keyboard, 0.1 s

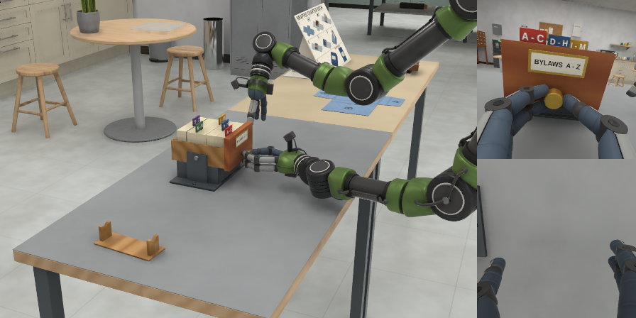R 49 619 1820, -8 100 2, 25 0 97, 126, tips 0 -79 143, 12 78 145, -12 77 145. L 32 617 1559, -91 0 41, 41 -3 91, 18, tips 0 16 144, 12 -19 146, -12 -19 146. Base. Camera 691, 0 37 93, 100 0 0

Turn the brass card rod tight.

L> k1 x17 thumb 0 -1 0 index 0 1 0 middle 0 1 0
